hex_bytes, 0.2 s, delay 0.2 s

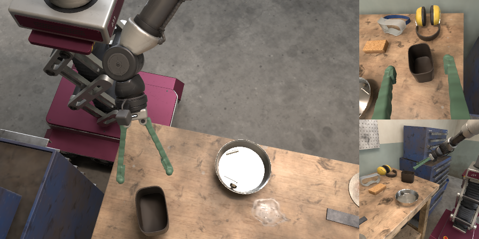R -78 776 190, 14 63 -76, -98 1 -17, 96. Camera 932, 0 92 39, 100 0 0

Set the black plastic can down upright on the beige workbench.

done
